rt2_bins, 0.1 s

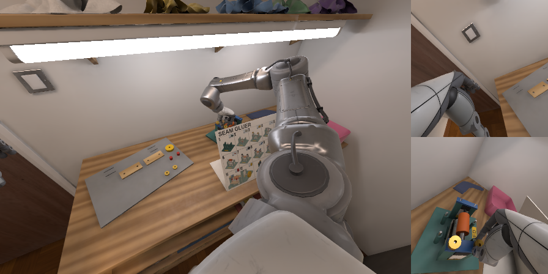R 527 -621 145, 0 0 -100, -43 -90 0, 6, tips 16 36 133, 17 67 135, 7 49 67, -11 47 60. L 636 149 360, 0 0 -100, -100 0 0, 104, tips 9 10 133, 25 -112 135, 6 -113 135, -11 -113 131. Base. Head -44 41. Camera 119 -62 654, 54 -52 -66, -70 -72 0

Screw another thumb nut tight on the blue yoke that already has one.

0 127 128 129 128 127 122 255 127 127 128 129 127 127 128 128 128 128 128 128 128 128 128 128 128 128 0 128 128 128 128 128 128 128 128 128 128 128 128 128 128 128 128 128
